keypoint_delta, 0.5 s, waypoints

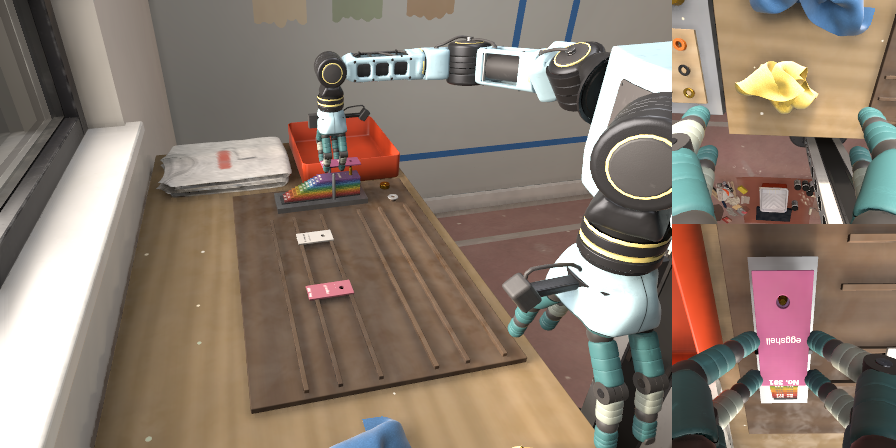R -16 517 1093, 0 100 0, 22 0 -98, 35, tips 19 -26 130, 19 25 130, -19 25 131, -19 -26 131. L 216 362 313, 0 100 0, -25 0 97, 112, tips 19 66 131, 19 -66 131, -19 -66 131, -19 66 131. Base. Camera 1434, -1 54 84, 100 1 0

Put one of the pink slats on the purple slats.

R499514500502500486496500515t500507498i500488497m500488496r500512497 L500500500500500500500500500 B500500500
